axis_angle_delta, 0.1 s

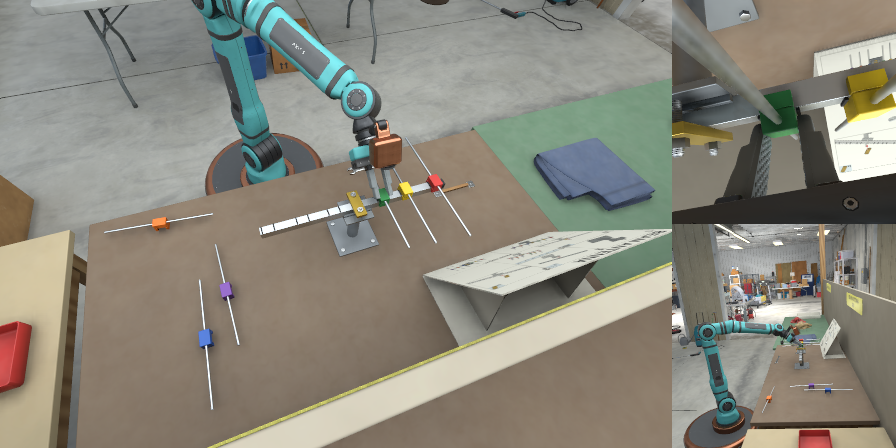R 698 165 165, 80 -10 -59, 12 99 0, 24. Camera 1066 -164 788, -46 25 -85, 44 90 3

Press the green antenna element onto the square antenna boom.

position: 0.0 0.0 0.0; rotation: -0.37 0.92 -0.08 0.1; gripper: 4.0
